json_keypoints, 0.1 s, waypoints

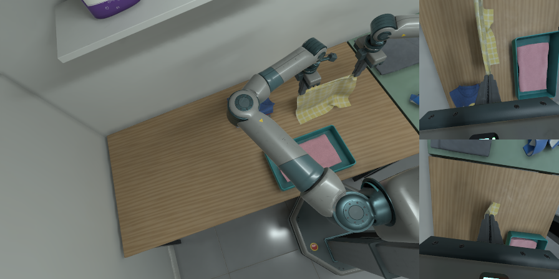R 615 -132 210, 0 0 -100, -100 -6 0, 2. L 599 130 231, -1 0 -100, -100 -6 1, 2. Base. Camera 74 494 1207, 40 9 -91, -24 -95 -20
{"right": {"points": [615.5, -131.3, 329.6, 626.2, -130.9, 209.5, 604.2, -132.2, 209.6]}, "left": {"points": [600.0, 130.0, 351.2, 588.6, 129.0, 231.2, 610.1, 130.3, 231.1]}, "base": [0.0, 0.0, 0.000]}

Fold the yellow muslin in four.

{"right": {"points": [674.1, -132.1, 272.2, 684.6, -132.6, 152.2, 664.6, -133.6, 152.1]}, "left": {"points": [660.5, 137.8, 294.1, 650.9, 137.0, 174.1, 670.9, 138.3, 174.1]}, "base": [-0.2, 0.0, 0.000]}
